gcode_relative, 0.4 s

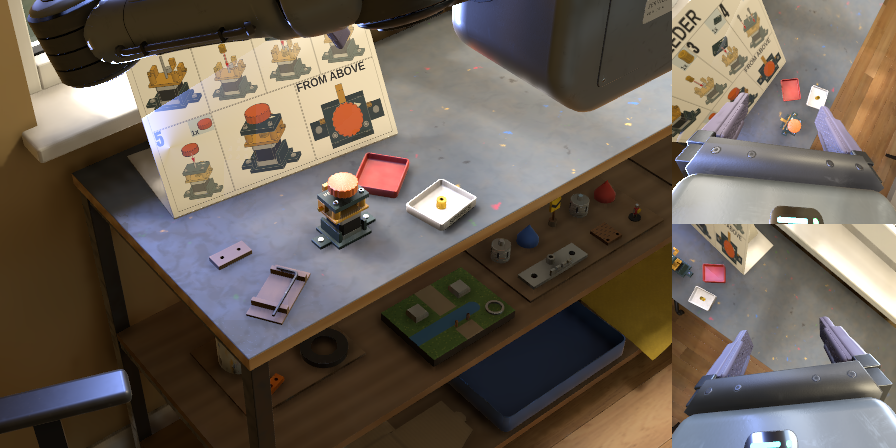R 439 -483 381, 45 26 -86, 71 -68 17, 94. L 494 20 330, 18 -53 -83, -94 -34 2, 94. Base. Camera -629 799 1148, 61 -44 -66, -60 -80 -2

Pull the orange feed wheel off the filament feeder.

T1 G91 G1 X-0.2 Y9.1 Z-4.6 A0.0 B0.0 C-0.2 S68.0
T2 G91 G1 X-0.7 Y2.4 Z-2.0 A0.3 B0.2 C0.0 S54.0
